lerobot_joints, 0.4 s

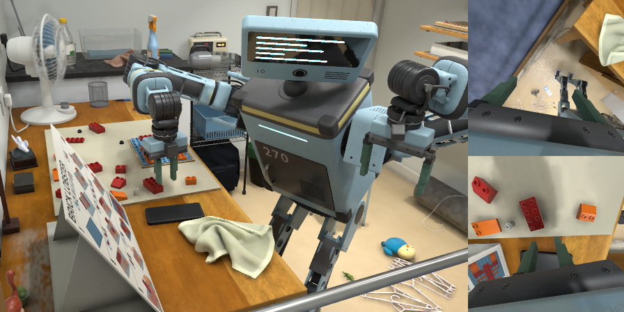R joints 143 42 -103 112 -72 86 -7, 460 -177 67, 0 1 -100, -97 26 0, 33. L joints 37 121 22 116 131 -100 34, 333 384 228, 0 0 -100, 0 -100 0, 110. Torso joints 380. Base. Camera 1177 648 645, -70 -57 -42, -65 76 5
{"right_j1.pos": 143.4, "right_j2.pos": 41.6, "right_j3.pos": -103.3, "right_j4.pos": 111.9, "right_j5.pos": -72.1, "right_j6.pos": 86.1, "right_j7.pos": -7.5, "right_grip.pos": 30, "left_j1.pos": 36.9, "left_j2.pos": 120.9, "left_j3.pos": 21.6, "left_j4.pos": 116.0, "left_j5.pos": 131.4, "left_j6.pos": -99.9, "left_j7.pos": 33.7, "left_grip.pos": 100, "t1.pos": 379.6, "forward.pos": 0.0, "left.pos": 0.0, "turn_left.pos": 0.0}

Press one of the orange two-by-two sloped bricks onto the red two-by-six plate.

{"right_j1.pos": 147.2, "right_j2.pos": 45.4, "right_j3.pos": -102.1, "right_j4.pos": 122.0, "right_j5.pos": -69.2, "right_j6.pos": 86.6, "right_j7.pos": 10.4, "right_grip.pos": 39, "left_j1.pos": 36.9, "left_j2.pos": 120.9, "left_j3.pos": 21.6, "left_j4.pos": 116.0, "left_j5.pos": 131.4, "left_j6.pos": -99.9, "left_j7.pos": 33.7, "left_grip.pos": 100, "t1.pos": 379.6, "forward.pos": 0.0, "left.pos": -0.1, "turn_left.pos": 0.0}
